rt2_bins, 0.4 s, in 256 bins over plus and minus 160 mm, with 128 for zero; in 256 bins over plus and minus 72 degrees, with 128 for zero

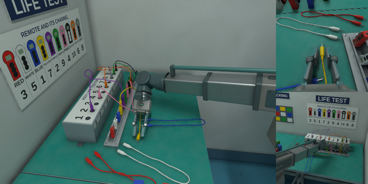R 131 669 19, -82 3 -57, 3 100 0, 21. Base. Camera -385 571 538, 83 15 -53, 16 -99 -4

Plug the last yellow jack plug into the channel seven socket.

0 128 128 128 128 128 128 252 128 128 128
